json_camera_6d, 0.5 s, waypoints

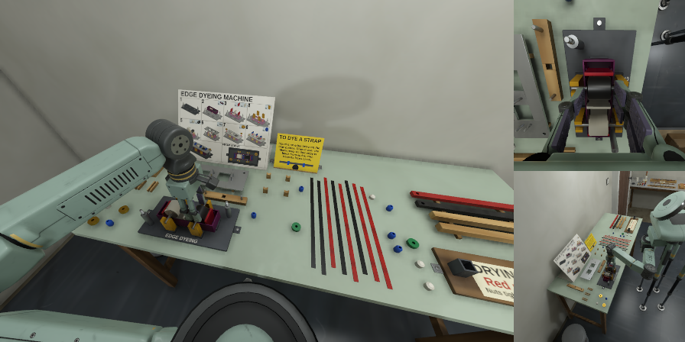R -179 111 542, 0 72 70, -20 68 -70, 48. Base. Camera 552, 0 -72 -70
{"arm": {"position": [-0.179, 0.111, 0.542], "rotation": [0.979, 0.141, -0.144, -0.201, 0.681, -0.704], "gripper": 0.048}, "base": [0.000, 0.000, 0.000]}

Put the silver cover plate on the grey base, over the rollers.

{"arm": {"position": [-0.179, 0.052, 0.580], "rotation": [0.979, 0.148, -0.137, -0.201, 0.682, -0.703], "gripper": 0.098}, "base": [0.000, 0.000, 0.001]}
